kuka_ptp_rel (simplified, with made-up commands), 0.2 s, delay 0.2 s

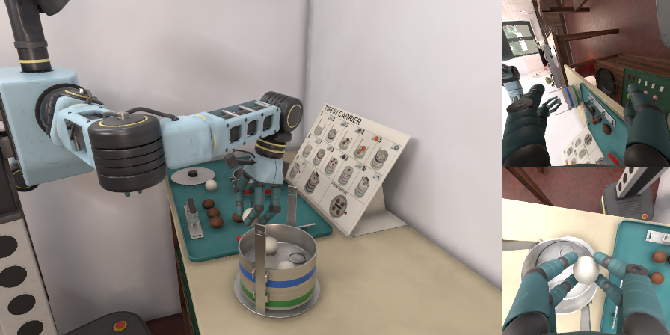R joints 69 95 -68 106 -81 106 112, 321 -469 157, -28 6 -96, 18 98 1, 20, tips 19 -19 130, 19 17 130, -19 19 131, -19 -19 131. L joints -25 7 -10 141 69 -100 -78, 218 5 107, -20 -89 -42, 27 36 -89, 112, tips 19 66 131, 19 -66 131, -19 -66 131, -19 66 131. Torso joints 638. Base. Camera -61 -971 523, 56 74 -38, 79 -61 -1

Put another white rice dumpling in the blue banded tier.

R: PTP_REL {A1 -1.06, A2 0.25, A3 -0.96, A4 -0.83, A5 -0.33, A6 -1.69, A7 -1.17}
R: GRIP(19.6)
